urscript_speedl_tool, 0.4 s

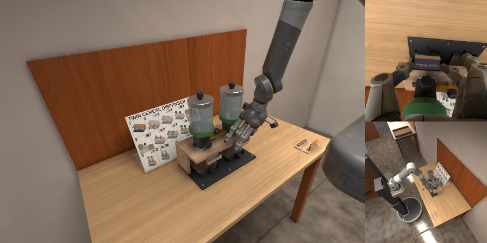R 259 506 744, -15 96 23, -83 1 -56, 65, tips 0 -42 176, 30 94 177, 0 46 178, -30 97 176. Base. Camera 678, -4 48 88, 100 8 0

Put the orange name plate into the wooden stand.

speedl(in_tool([0.007, -0.002, 0.023, 0.00, 0.00, 0.00]), a=5)
rq_move(171)
set_thumb([0.000, 0.000, 0.000])
set_index([0.000, 0.000, 0.000])
set_middle([0.000, 0.000, 0.000])
set_ring([0.000, 0.000, 0.000])
set_base([0.000, 0.000, 0.000])
